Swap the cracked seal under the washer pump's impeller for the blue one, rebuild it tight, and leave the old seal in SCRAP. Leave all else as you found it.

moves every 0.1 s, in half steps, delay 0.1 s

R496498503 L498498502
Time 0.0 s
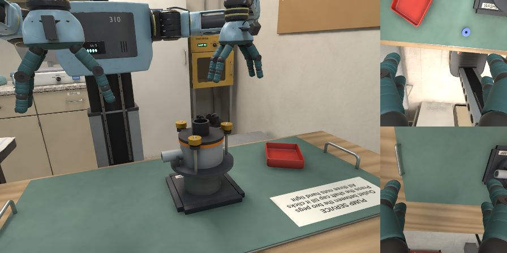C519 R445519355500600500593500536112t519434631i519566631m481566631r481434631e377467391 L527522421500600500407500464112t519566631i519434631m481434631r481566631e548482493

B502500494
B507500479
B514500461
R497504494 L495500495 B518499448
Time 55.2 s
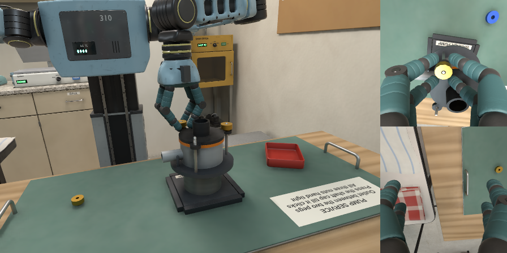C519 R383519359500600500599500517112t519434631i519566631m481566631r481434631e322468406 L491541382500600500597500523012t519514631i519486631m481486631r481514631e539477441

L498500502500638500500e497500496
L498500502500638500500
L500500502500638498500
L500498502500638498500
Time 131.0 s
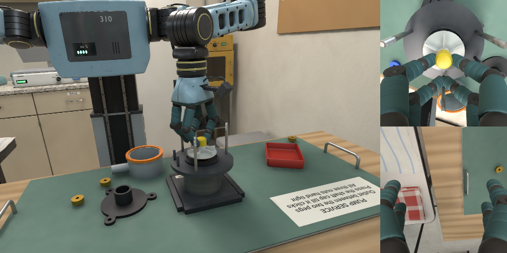C519 R383519359500600500599500517112t519434631i519566631m481566631r481434631e322469407 L498548375500600500431500427013t518515630i519485630m481496630r481504630e539481439

hold
L498494502
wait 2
L498492502
L498488502
L498486502
L496484503
L497488505
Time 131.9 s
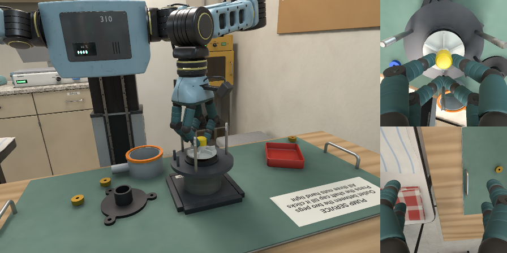C519 R383519359500600500599500517112t519434631i519566631m481566631r481434631e322469407 L498547375500600500431500427013t518514629i519485630m481496630r481504630e539481439

L498494502
L500496502i500546461
L502494502
L500494502
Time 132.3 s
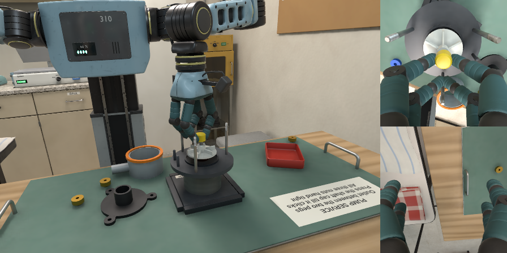C519 R382519359500600500599500517112t519434631i519566631m481566631r481434631e322469407 L497546375500600500431500427013t518514629i519485630m481496630r481504630e539481439

L500492502
L498492502
L500492502
hold
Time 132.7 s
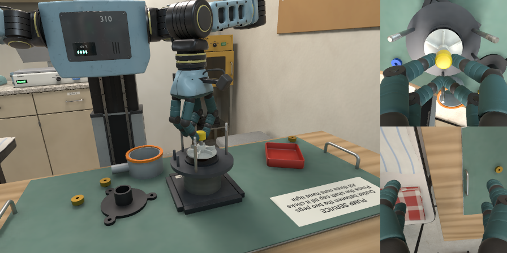C519 R382519359500600500599500517112t519434631i519566631m481566631r481434631e322469407 L497545375500600500431500427013t518514629i519485630m481496630r481504630e539480439

hold
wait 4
L501502504t500469481
hold
hold
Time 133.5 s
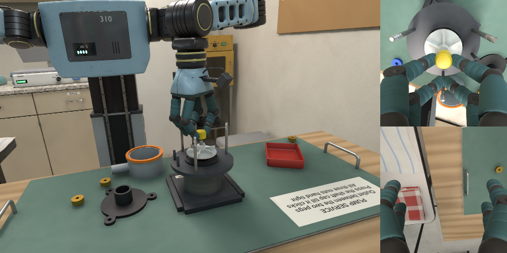C519 R382519359500600500599500517112t519434631i519566631m481566631r481434631e322469407 L498545375500600500431500427013t518514629i519485630m481496630r481504630e539480439

hold
L498476502t501476487i500539473m500535471r500466472e498484498
L503456506t500491497i500515494m500514493r500487493
L520440523t499500500i500500499m500500499r500500499
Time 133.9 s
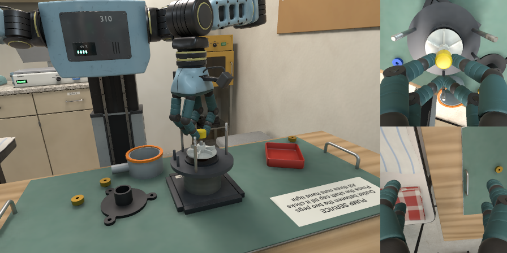C519 R383519359500600500599500517112t519434631i519566631m481566631r481434631e322468407 L498542375500600500431500427014t519515630i519485630m481496630r481505630e539478440

L543444546t499500500i500501500m500501500r500499500
L567460571i500501500m500501500
L584484587
L589514592t500498499i500503499m500502499
